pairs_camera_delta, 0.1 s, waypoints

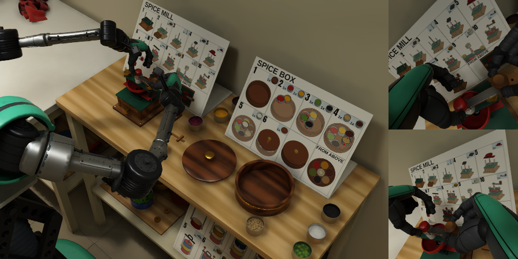R -131 -164 1608, -66 -10 74, 66 -54 52, 11, tips 16 28 124, 16 63 125, 7 45 63, -10 43 56, -22 42 51. L -188 -216 1658, 0 68 73, -66 55 -52, 46, tips 14 -14 125, 23 -75 125, 6 -75 125, -10 -40 66, -22 -39 60. Base. Camera 1231, 0 -69 -72

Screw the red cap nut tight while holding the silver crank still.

R: position x=+0 y=+1 z=+0 rotation rx=-0.1 ry=+0.0 rz=+0.0 grip=-11 thumb thumb_x=-1 thumb_y=+12 thumb_z=-3 index index_x=+1 index_y=-11 index_z=-3 middle middle_x=+0 middle_y=+0 middle_z=+0 ring ring_x=+1 ring_y=-1 ring_z=+1 little little_x=+0 little_y=+0 little_z=+0 | L: position x=+0 y=-1 z=+0 rotation rx=-0.3 ry=+0.5 rz=+0.3 grip=-16 thumb thumb_x=+1 thumb_y=-6 thumb_z=+0 ring ring_x=+0 ring_y=+0 ring_z=-1 little little_x=+0 little_y=+0 little_z=+0 | base forward=+0 left=+0 turn_left=+0.0
